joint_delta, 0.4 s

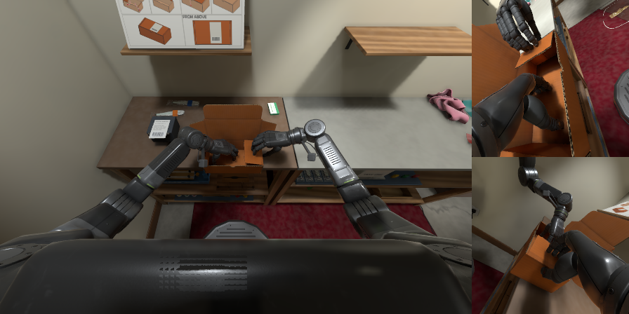R joints 25 28 -24 84 95 -77 -76, 423 -103 845, 0 46 -89, 0 89 46, 35, tips 15 22 125, 21 72 125, 4 71 125, -12 73 122, -28 75 109. L joints 28 22 -41 91 56 -67 -38, 428 52 777, 1 -1 -100, -29 96 -1, 77, tips 15 0 125, 21 -88 126, 4 -96 125, -13 -97 122, -28 -97 106. Torso joints 334. Base. Head 0 58. Camera 64 -1 1411, 52 0 -86, 0 -100 0

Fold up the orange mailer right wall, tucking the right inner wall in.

R506500489501483504513501t500500500i500500500m501502502r500501500l500500500 L490499496483498512485506t500502500i500493499m500500500r500500500l500500500 B500500500
